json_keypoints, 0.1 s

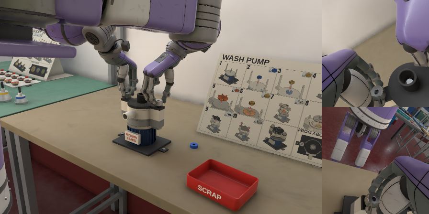R 469 -61 160, 0 2 -100, -90 43 1, 17, tips 15 30 124, 24 63 125, 6 62 125, -11 43 56. L 469 63 159, -1 -1 -100, -99 -17 1, 17, tips 15 -30 124, 25 -61 126, 6 -63 125, -10 -42 56. Base. Camera -167 -525 416, 77 55 -33, 59 -81 3
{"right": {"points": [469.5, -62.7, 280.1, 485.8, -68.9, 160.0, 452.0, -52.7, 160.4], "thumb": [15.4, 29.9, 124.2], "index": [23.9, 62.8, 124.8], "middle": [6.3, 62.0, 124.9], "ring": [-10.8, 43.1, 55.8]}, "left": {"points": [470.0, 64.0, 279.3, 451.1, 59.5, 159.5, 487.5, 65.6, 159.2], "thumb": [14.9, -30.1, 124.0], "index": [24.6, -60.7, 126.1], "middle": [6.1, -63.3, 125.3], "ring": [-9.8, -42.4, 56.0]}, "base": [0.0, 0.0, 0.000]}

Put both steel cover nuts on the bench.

{"right": {"points": [468.4, -61.1, 280.1, 479.0, -64.1, 160.1, 457.4, -57.8, 160.2], "thumb": [16.0, 44.4, 119.4], "index": [22.5, 55.9, 122.6], "middle": [6.0, 54.0, 121.7], "ring": [-10.8, 43.1, 55.7]}, "left": {"points": [468.8, 63.8, 280.2, 458.0, 59.7, 160.2, 479.1, 66.9, 160.1], "thumb": [16.9, -45.7, 119.4], "index": [22.2, -51.4, 122.8], "middle": [5.8, -56.2, 122.6], "ring": [-9.7, -41.5, 56.5]}}
